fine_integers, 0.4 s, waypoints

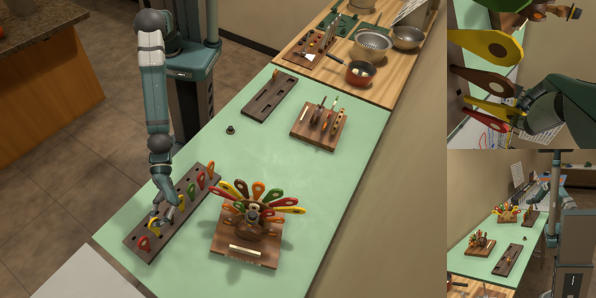R 778 298 150, 83 -25 -50, 29 96 0, 3, tips 15 38 124, 22 56 126, 4 57 125. Base. Camera 1009 588 920, -57 -19 -80, -33 95 1
77835,29784,15018,3035,20766,-1725,267,1491,3839,12440,2168,5557,12554,359,5655,12477,0,0,0

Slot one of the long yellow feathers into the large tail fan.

77832,29796,15909,3032,20776,-1734,0,1709,5888,11628,2027,4232,12028,402,5071,12193,10,0,5
